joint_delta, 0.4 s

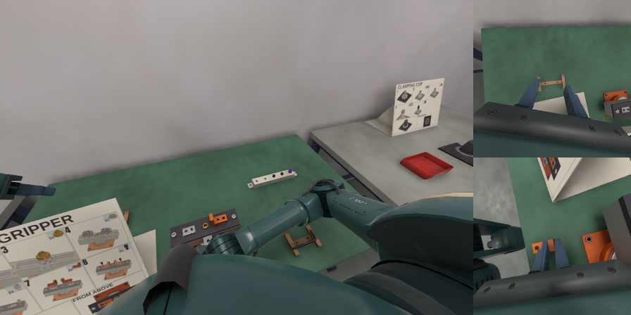R joints 46 22 -95 125 -143 69 15, 210 66 894, 1 47 -88, 100 -2 0, 12. L joints 109 85 -107 114 -94 62 13, 467 376 1104, 47 -15 -87, -30 -95 1, 48. Torso joints 492. Base. Head -17 43. Camera 109 -24 1426, 70 -22 -68, -29 -96 0

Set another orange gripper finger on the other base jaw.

R507493545549501573585488 B500500500
